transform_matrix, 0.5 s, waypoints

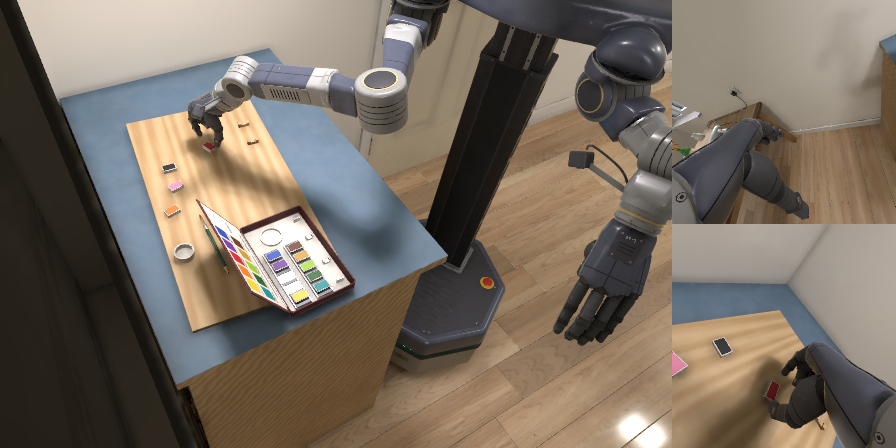R 402 -544 46, 0 0 -100, -10 -99 0, 27, tips 15 18 124, 15 76 125, 7 44 74, -10 40 66, -22 39 59. L 537 281 247, 0 0 -100, -100 0 0, 96, tips 15 12 123, 21 -106 124, 4 -106 125, -13 -107 122, -28 -104 102. Base. Camera 1093 145 877, -58 -28 -76, -51 86 8
right matrix: 0.995 -0.101 -0.002 0.402 -0.101 -0.995 0.001 -0.544 -0.002 -0.001 -1.000 0.046; gripper: 0.027; thumb: 0.015 0.018 0.124; index: 0.015 0.076 0.125; middle: 0.007 0.044 0.074; ring: -0.010 0.040 0.066; little: -0.022 0.039 0.059
left matrix: 0.000 -1.000 -0.002 0.537 -1.000 0.000 -0.002 0.281 0.002 0.002 -1.000 0.247; gripper: 0.096; thumb: 0.015 0.012 0.123; index: 0.021 -0.106 0.124; middle: 0.004 -0.106 0.125; ring: -0.013 -0.107 0.122; little: -0.028 -0.104 0.102
base: 0.000 0.000 0.000

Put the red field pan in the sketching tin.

right matrix: 0.995 -0.100 -0.001 0.402 -0.100 -0.995 0.001 -0.543 -0.001 -0.001 -1.000 0.024; thumb: 0.016 0.019 0.124; middle: 0.007 0.044 0.075; little: -0.021 0.039 0.059
left matrix: 0.000 -1.000 -0.002 0.538 -1.000 0.000 -0.003 0.281 0.003 0.002 -1.000 0.247
